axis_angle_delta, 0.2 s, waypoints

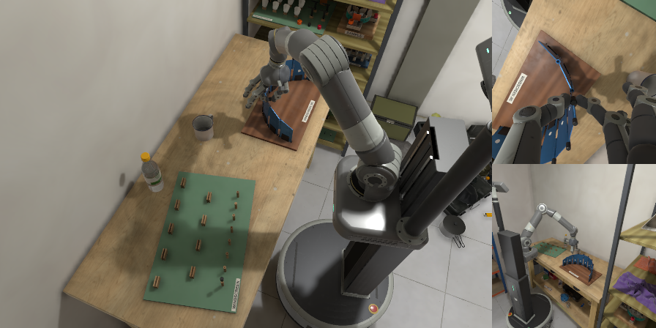R 432 -384 196, 9 3 -100, 95 31 9, 6, tips 0 -17 175, 30 95 176, 0 12 178, -30 95 176. Base. Camera 361 697 1338, 9 -55 -83, -99 -15 0

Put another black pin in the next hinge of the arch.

position: 0.0 0.0 -3.4; rotation: -0.35 0.42 -0.84 0.8; gripper: 0.0; thumb: 0.0 1.6 -0.7; index: 0.0 0.0 0.0; middle: 0.0 -2.5 -1.2; ring: 0.0 0.0 0.0
base: 0.1 0.0 0.0
